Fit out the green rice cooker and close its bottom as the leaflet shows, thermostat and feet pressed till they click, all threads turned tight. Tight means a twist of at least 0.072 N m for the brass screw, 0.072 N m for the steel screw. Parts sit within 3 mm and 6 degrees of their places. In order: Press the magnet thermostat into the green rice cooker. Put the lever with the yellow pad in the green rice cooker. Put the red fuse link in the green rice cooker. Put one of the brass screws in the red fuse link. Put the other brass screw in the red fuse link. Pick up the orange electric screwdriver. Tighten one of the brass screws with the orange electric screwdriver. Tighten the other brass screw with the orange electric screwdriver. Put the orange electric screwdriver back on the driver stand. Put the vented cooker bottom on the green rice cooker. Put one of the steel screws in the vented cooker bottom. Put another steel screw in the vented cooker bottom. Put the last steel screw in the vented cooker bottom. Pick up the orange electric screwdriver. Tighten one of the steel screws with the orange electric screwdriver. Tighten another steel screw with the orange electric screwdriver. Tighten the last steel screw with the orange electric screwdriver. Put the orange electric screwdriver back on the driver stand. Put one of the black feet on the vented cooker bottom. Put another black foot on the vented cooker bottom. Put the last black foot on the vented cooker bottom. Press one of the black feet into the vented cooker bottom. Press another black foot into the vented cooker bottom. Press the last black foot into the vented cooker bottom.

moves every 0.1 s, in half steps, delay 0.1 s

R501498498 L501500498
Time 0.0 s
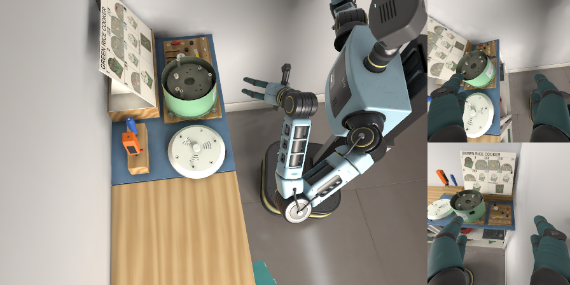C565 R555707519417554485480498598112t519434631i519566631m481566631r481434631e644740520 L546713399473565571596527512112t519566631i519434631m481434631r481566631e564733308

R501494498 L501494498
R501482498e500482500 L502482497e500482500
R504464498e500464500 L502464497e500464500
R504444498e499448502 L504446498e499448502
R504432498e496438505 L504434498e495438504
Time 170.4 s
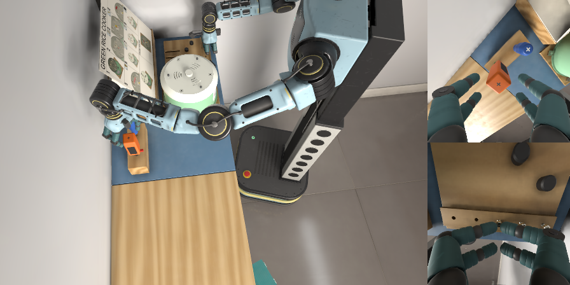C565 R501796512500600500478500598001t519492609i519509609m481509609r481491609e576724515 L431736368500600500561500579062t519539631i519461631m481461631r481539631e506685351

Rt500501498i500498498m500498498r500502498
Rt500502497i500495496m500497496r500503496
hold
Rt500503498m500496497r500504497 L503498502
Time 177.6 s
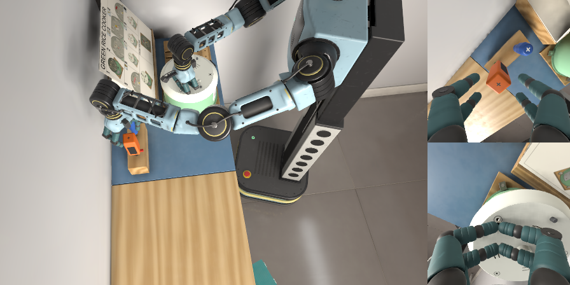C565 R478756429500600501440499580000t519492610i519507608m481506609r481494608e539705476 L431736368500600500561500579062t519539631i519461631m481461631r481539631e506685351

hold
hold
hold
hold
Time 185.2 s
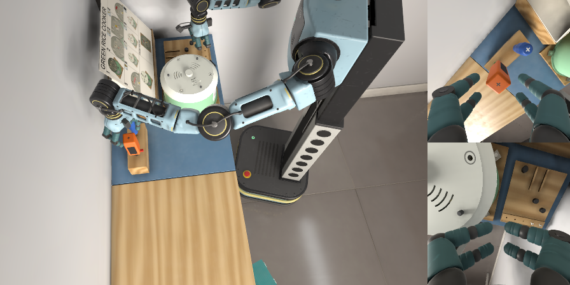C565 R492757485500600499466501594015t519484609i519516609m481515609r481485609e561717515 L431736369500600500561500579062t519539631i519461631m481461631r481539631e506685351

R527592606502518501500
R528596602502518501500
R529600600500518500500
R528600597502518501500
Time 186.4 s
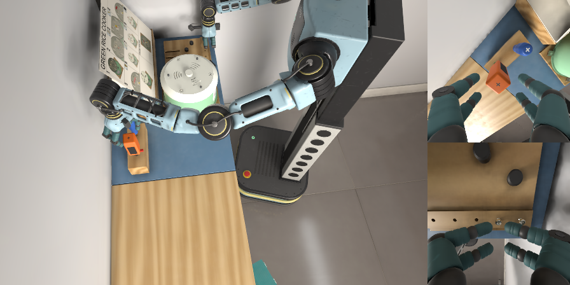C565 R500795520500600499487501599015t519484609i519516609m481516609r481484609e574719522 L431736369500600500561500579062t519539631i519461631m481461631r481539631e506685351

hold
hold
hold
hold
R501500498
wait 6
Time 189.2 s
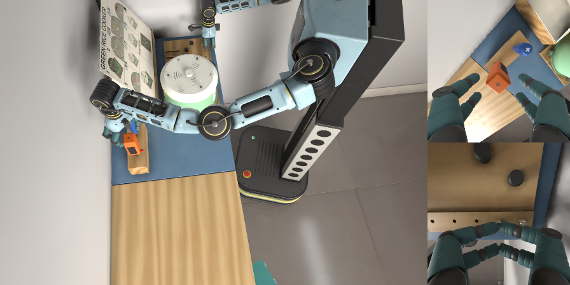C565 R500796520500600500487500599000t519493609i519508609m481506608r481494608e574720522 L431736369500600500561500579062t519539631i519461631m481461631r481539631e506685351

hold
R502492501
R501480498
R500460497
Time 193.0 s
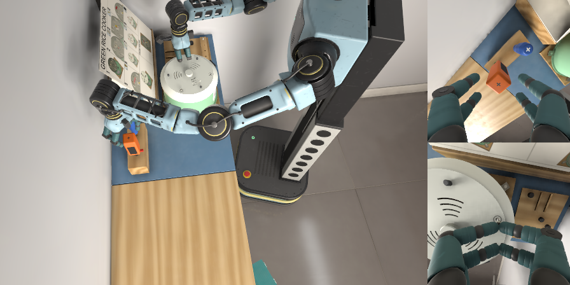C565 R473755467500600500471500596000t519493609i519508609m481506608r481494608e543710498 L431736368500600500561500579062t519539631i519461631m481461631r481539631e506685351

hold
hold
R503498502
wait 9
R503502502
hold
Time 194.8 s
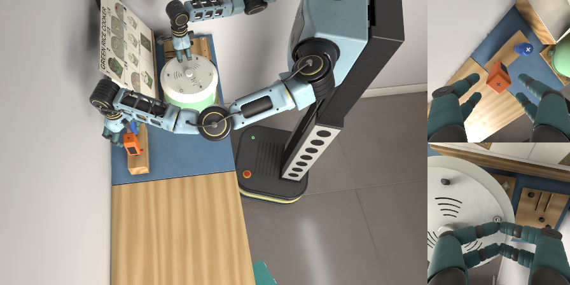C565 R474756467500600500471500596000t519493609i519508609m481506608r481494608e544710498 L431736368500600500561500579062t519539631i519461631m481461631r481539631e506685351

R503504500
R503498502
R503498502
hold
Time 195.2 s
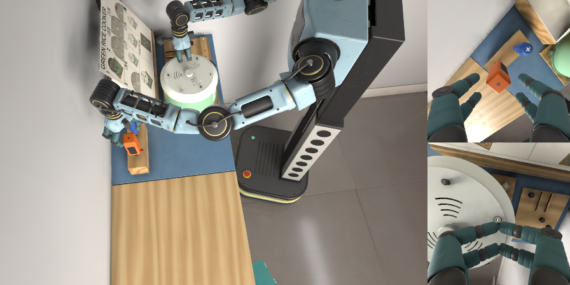C565 R474756467500600500471500596000t519493609i519508609m481506608r481494608e544710497 L431736368500600500561500579062t519539631i519461631m481461631r481539631e506685351

hold
hold
hold
hold
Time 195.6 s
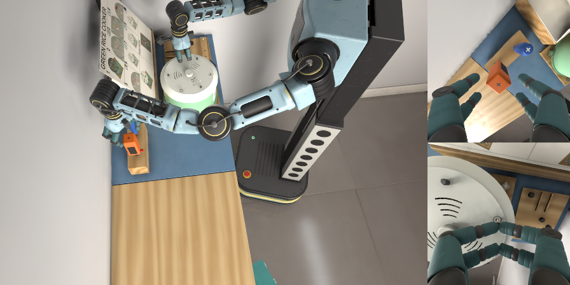C565 R474756467500600500471500596000t519493609i519508609m481506608r481494608e544710498 L431736368500600500561500579062t519539631i519461631m481461631r481539631e506685351

R502496501
R502494501
R502492501
hold
hold
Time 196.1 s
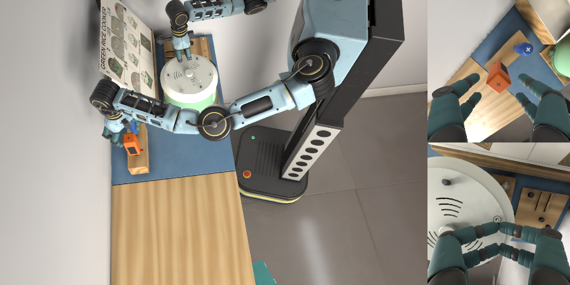C565 R473755467500600500471500596000t519493609i519508609m481506608r481494608e543710498 L431736368500600500561500579062t519539631i519461631m481461631r481539631e506685351

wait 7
R504500501
R504502501
R504504501
R503504502
R503504502t500503499i500494496
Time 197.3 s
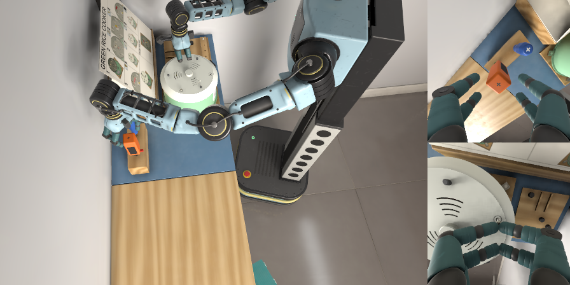C565 R474755467500600500471500596000t519493609i519508609m481506608r481494608e543710497 L431736368500600500561500579062t519539631i519461631m481461631r481539631e506685351

R503504502
R503504502
R503506502
R503498502
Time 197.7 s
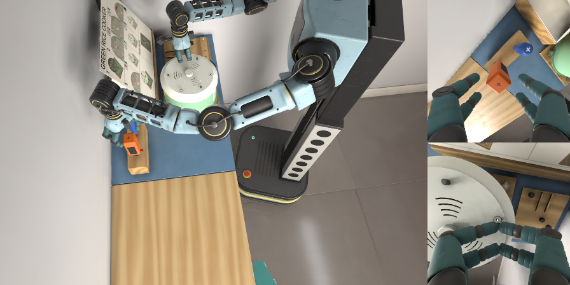C565 R474756467500600500471500596000t519492610i519508609m481506608r481494608e544710497 L431736368500600500561500579062t519539631i519461631m481461631r481539631e506685351

hold
hold
hold
hold
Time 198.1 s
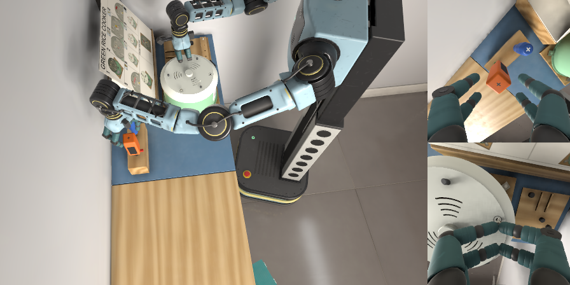C565 R474756467500600500471500596000t519492610i519507609m481506608r481494608e544710497 L431736368500600500561500579062t519539631i519461631m481461631r481539631e506685351

hold
hold
R502496501
R502494501
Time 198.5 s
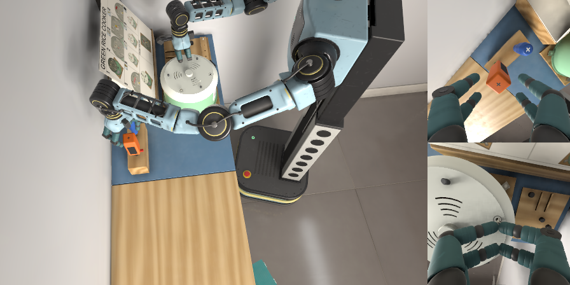C565 R474756467500600500471500596000t519492610i519507609m481506608r481494608e544710498 L431736368500600500561500579062t519539631i519461631m481461631r481539631e506685351

hold
R502494501
Rt500504497i500496497
hold
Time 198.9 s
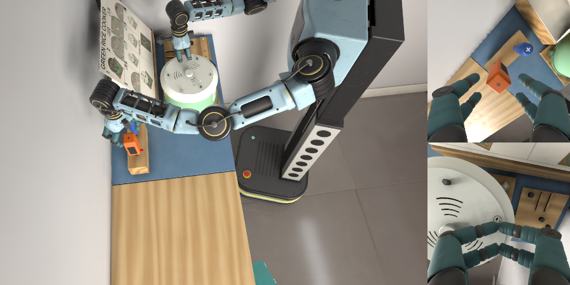C565 R474755467500600500471500596000t519492610i519507609m481506608r481494608e543710497 L431736368500600500561500579062t519539631i519461631m481461631r481539631e506685351

hold
hold
hold
hold
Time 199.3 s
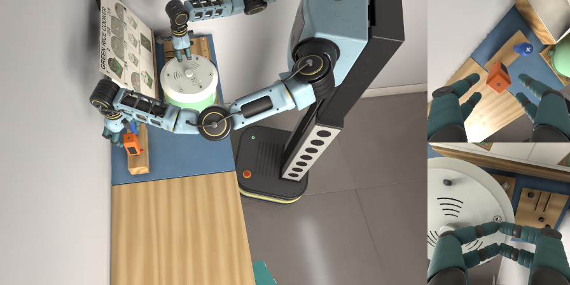C565 R473755467500600500471500596000t519492610i519507609m481506608r481494608e543710497 L431736368500600500561500579062t519539631i519461631m481461631r481539631e506685351

hold
R507500500
hold
R507500500
hold
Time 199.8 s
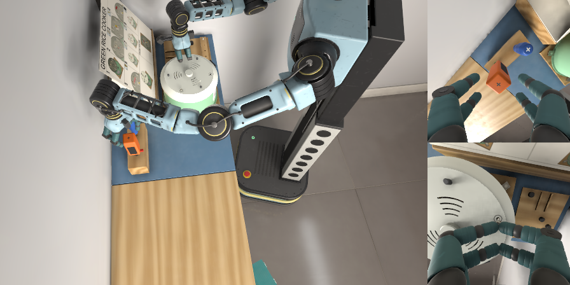C565 R474755467500600500471500596000t519492610i519507609m481506608r481494608e544710498 L431736368500600500561500579062t519539631i519461631m481461631r481539631e506685351

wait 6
R503500500
hold
R503502500
R504504501
hold
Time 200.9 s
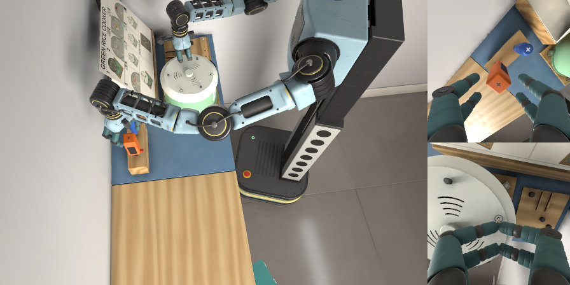C565 R474756466500600500471500596000t519492610i519507609m481506608r481494608e544710497 L431736368500600500561500579062t519539631i519461631m481461631r481539631e506685351

R503504502
hold
R502504501t500504496i500496498
R502504501
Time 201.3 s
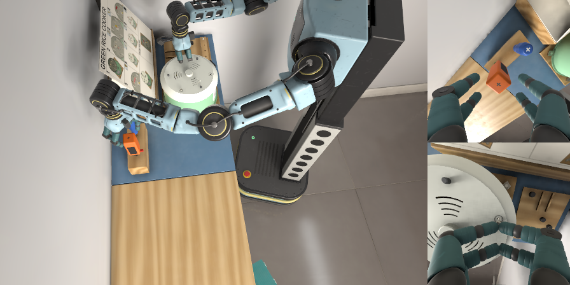C565 R474756467500600500471500596000t519492610i519507609m481506608r481494608e544711497 L431736368500600500561500579062t519539631i519461631m481461631r481539631e506685351

hold
R503504502
R504504501
R504506501
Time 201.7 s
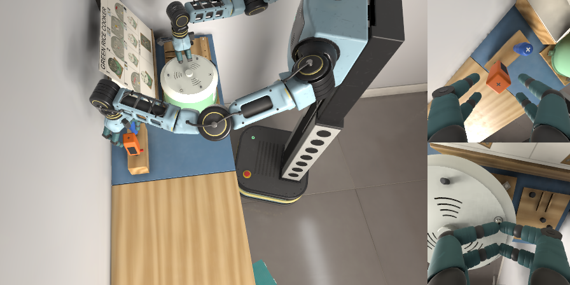C565 R474757467500600500471500596000t519493608i519508610m481506608r481494608e544711497 L431736368500600500561500579062t519539631i519461631m481461631r481539631e506685351

R503498500
hold
Rt500502499
hold
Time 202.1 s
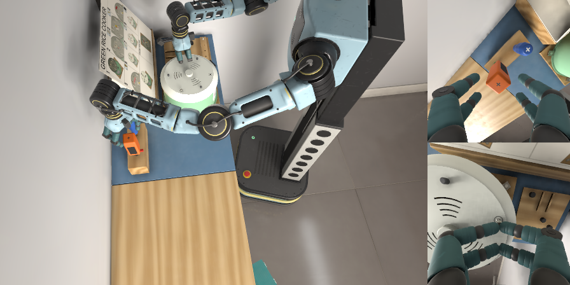C565 R474757467500600500471500596000t519493608i519509610m481506608r481494608e544711497 L431736369500600500561500579062t519539631i519461631m481461631r481539631e506685351

hold
hold
R503496502
R503492502i500494496
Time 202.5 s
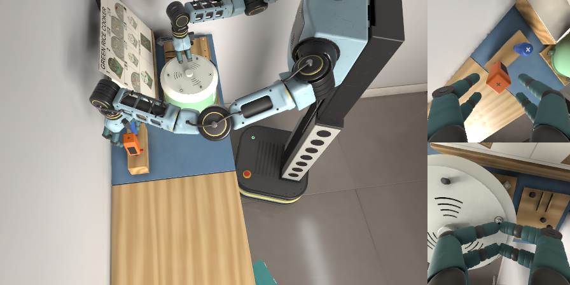C565 R474757466500600500471500596000t519493608i519508610m481506608r481494608e544711497 L431736368500600500561500579062t519539631i519461631m481461631r481539631e506685351

R503490502
R503490502
R503492502
hold
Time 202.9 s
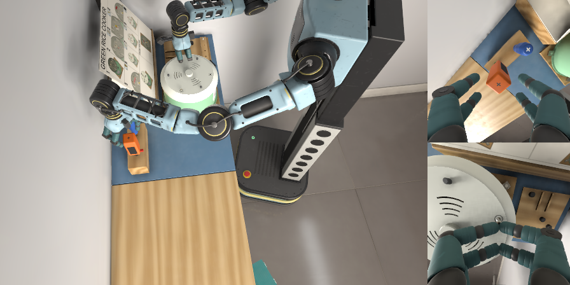C565 R474756467500600500471500596000t519493608i519508610m481506608r481494608e544711497 L431736368500600500561500579062t519539631i519461631m481461631r481539631e506685351

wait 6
R502498501
hold
hold
Rt500502499i500494494
hold
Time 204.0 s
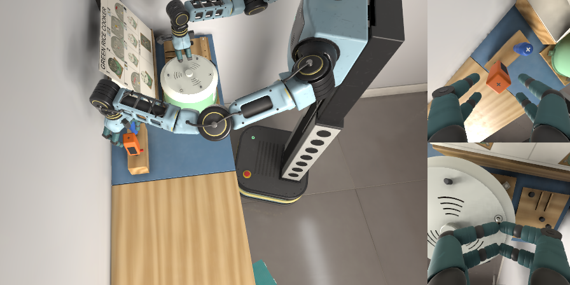C565 R474755467500600500471500596000t519493609i519508610m481506608r481494608e544710497 L431736368500600500561500579062t519539631i519461631m481461631r481539631e506685351

hold
hold
hold
Ri500495497
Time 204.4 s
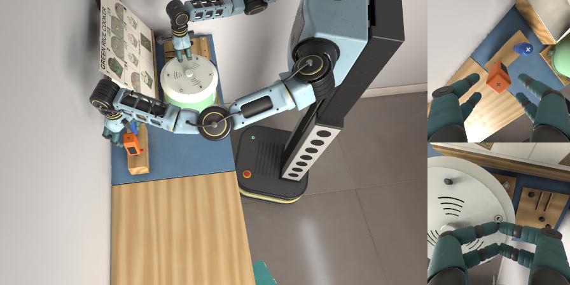C565 R474755467500600500471500596000t519492610i519507608m481506608r481494608e544710497 L431736368500600500561500579062t519539631i519461631m481461631r481539631e506685351

hold
hold
R502500501
R500500500
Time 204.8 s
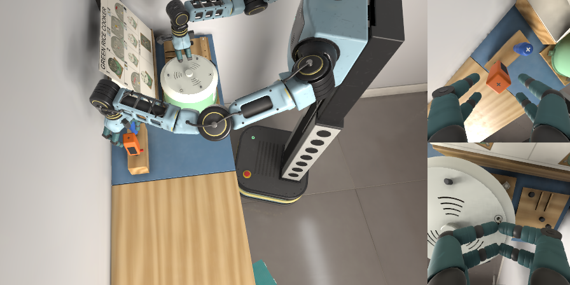C565 R474755467500600500471500596000t519492610i519507608m481506608r481494608e544710497 L431736368500600500561500579062t519539631i519461631m481461631r481539631e506685351

hold
hold
hold
hold
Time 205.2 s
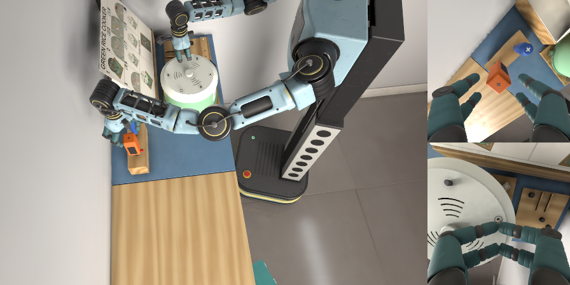C565 R473755466500600500471500596000t519492610i519507608m481506608r481494608e543710497 L431736368500600500561500579062t519539631i519461631m481461631r481539631e506685351

Ri500496498
hold
hold
hold
hold
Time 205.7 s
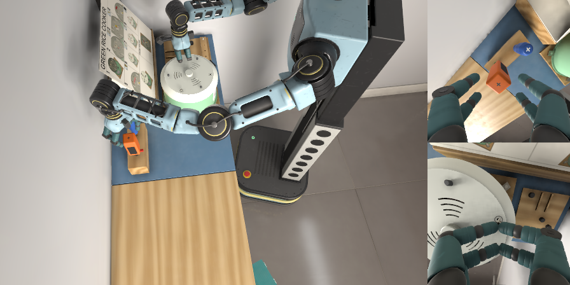C565 R473755466500600500471500596000t519492610i519507609m481506608r481494608e543710497 L431736368500600500561500579062t519539631i519461631m481461631r481539631e506685351

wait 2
R503500500
Rt500504497
hold
R504498501
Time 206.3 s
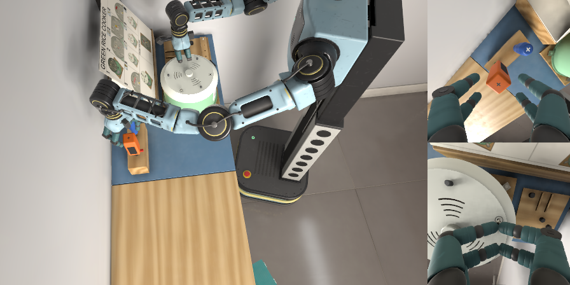C565 R473755466500600500471500596000t519492610i519507609m481506608r481494608e543710497 L431736368500600500561500579062t519539631i519461631m481461631r481539631e506685351

hold
hold
hold
hold
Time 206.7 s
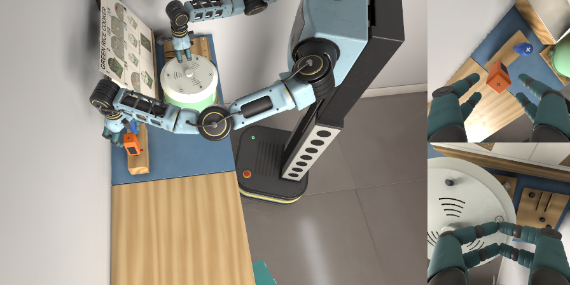C565 R474755466500600500471500596000t519492609i519507609m481506608r481494608e543710497 L431736368500600500561500579062t519539631i519461631m481461631r481539631e506685351

hold
hold
R500498503
R499498502
R499498502
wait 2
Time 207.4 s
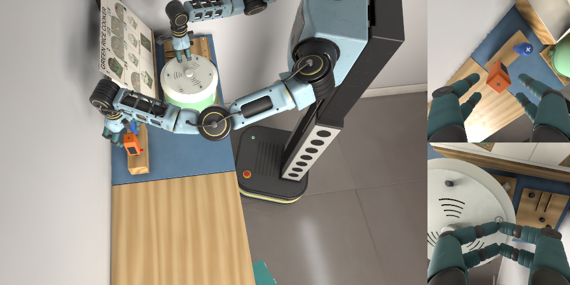C565 R473755466500600500471500596000t519492609i519507609m481506608r481494608e543710497 L431736368500600500561500579062t519539631i519461631m481461631r481539631e506685351

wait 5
R502500501
R502502501
hold
R503504502
R503504502
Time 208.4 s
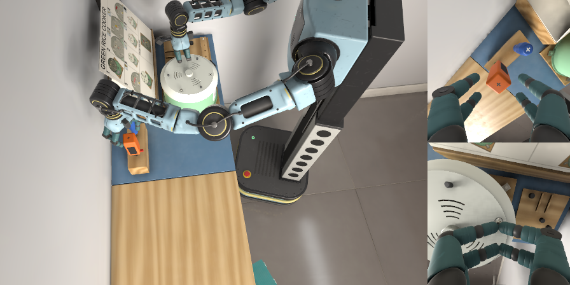C565 R473756466500600500471500596000t519492609i519507609m481506608r481494608e543710497 L431736368500600500561500579062t519539631i519461631m481461631r481539631e506685351

R503504502
R503504502
hold
R502498501
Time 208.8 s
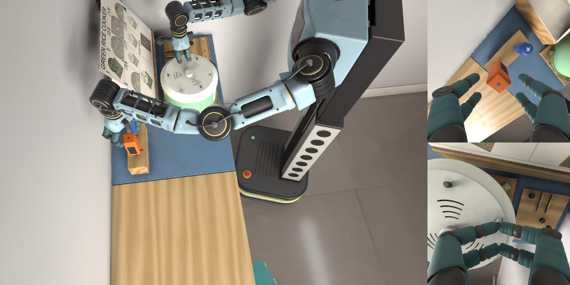C565 R473756466500600500471500596000t519492609i519508609m481506608r481494608e543710497 L431736368500600500561500579062t519539631i519461631m481461631r481539631e506685351

R502498501i500496498
hold
hold
hold
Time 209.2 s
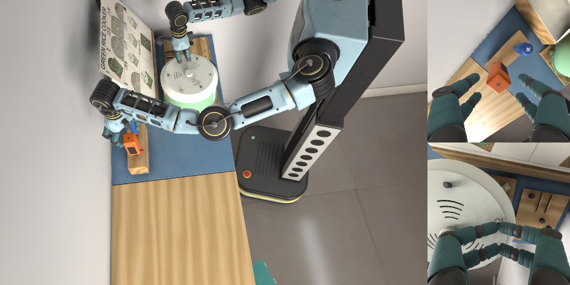C565 R473756466500600500471500596000t519492609i519508609m481506608r481494608e543710497 L431736368500600500561500579062t519539631i519461631m481461631r481539631e506685351

hold
R503498502
R503496502
R503494502
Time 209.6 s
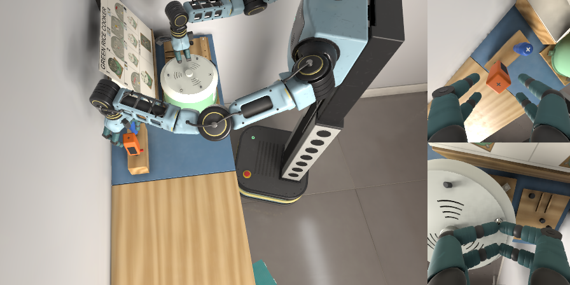C565 R473756466500600500471500596000t519493609i519508610m481506608r481494608e543710497 L431736368500600500561500579062t519539631i519461631m481461631r481539631e506685351

R503492502
hold
hold
hold
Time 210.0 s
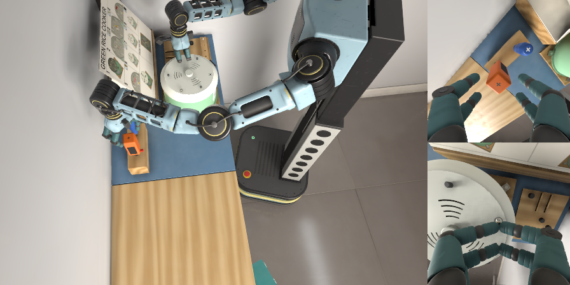C565 R473755466500600500471500596000t519493609i519508610m481506608r481494608e543710497 L431736368500600500561500579062t519539631i519461631m481461631r481539631e506685351

hold
hold
hold
hold
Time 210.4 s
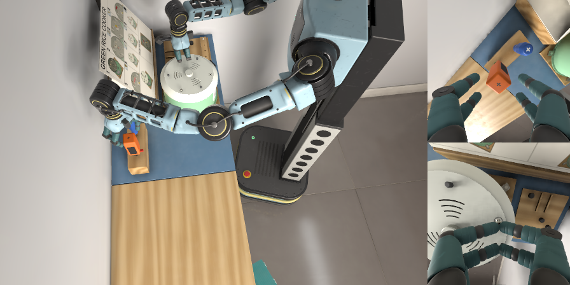C565 R473755466500600500471500596000t519493609i519508610m481506608r481494608e543710497 L431736368500600500561500579062t519539631i519461631m481461631r481539631e506685351

hold
R502500501
hold
R503500500
Ri500494496
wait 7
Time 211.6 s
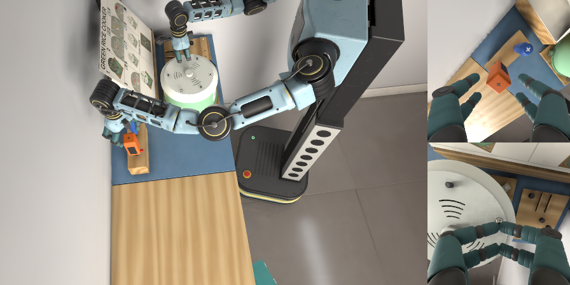C565 R473755466500600500471500596000t519493609i519508610m481506608r481494608e543710496 L431736368500600500561500579062t519539631i519461631m481461631r481539631e506685351

R505498504
hold
Rt500502499i500494495
R503500502
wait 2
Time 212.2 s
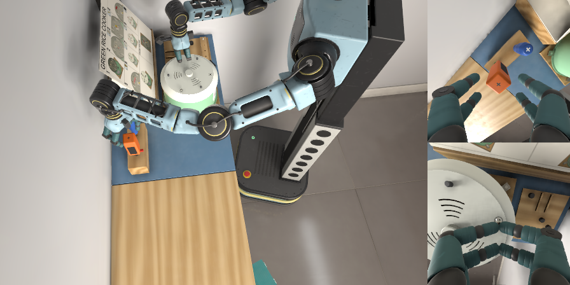C565 R473755466500600500471500596000t519493609i519508610m481506608r481494608e543710497 L431736368500600500561500579062t519539631i519461631m481461631r481539631e506685351

hold
hold
hold
hold
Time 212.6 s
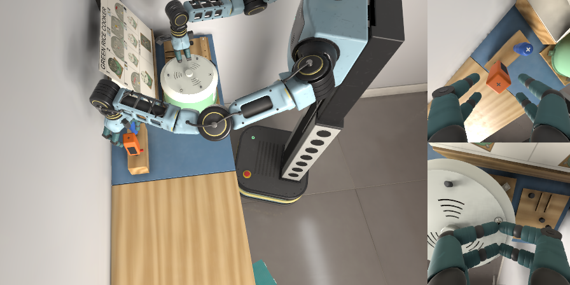C565 R473755466500600500471500596000t519493609i519508609m481506608r481494608e543710497 L431736368500600500561500579062t519539631i519461631m481461631r481539631e506685351

hold
hold
R506498502
R508498503
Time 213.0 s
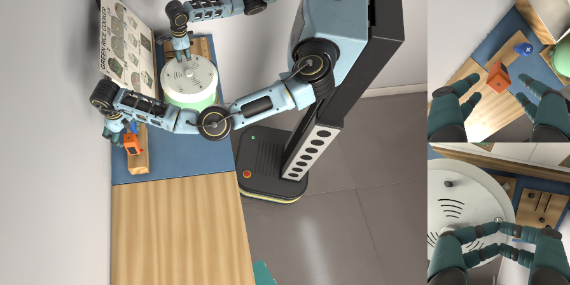C565 R473755466500600500471500596000t519493609i519508609m481506608r481494608e543710497 L431736368500600500561500579062t519539631i519461631m481461631r481539631e506685351

hold
hold
hold
hold
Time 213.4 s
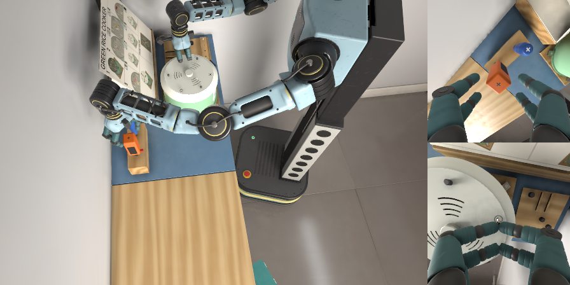C565 R474755467500600500471500596000t519493609i519508609m481506608r481494608e544710497 L431736368500600500561500579062t519539631i519461631m481461631r481539631e506685351

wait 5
R504500501
R504502501
R504504501
R503504502
R503504502
